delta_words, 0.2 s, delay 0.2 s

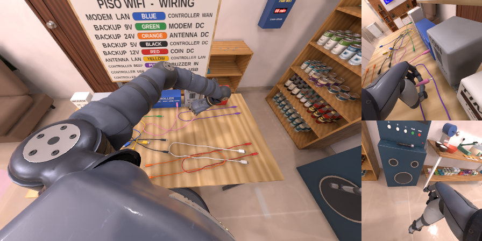R 572 461 30, 16 94 30, 88 0 -47, 72, tips 15 -12 123, 15 106 124, 6 43 74, -10 40 66, -21 39 60. L 96 583 494, -2 97 22, 99 0 10, 1, tips 18 -35 106, 19 -56 108, 7 -45 63, -10 -43 56, -22 -42 51. Base. Head 33 54. Camera 623, 0 81 58, 100 0 0

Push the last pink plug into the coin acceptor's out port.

R right 0 close 1t500500500i500500500m500500500r500500500l500500500 L left 2 down 5 away 29 tipnear 3 ccw 2 close 1t502491496i502509495m500500500r500501500l501501500
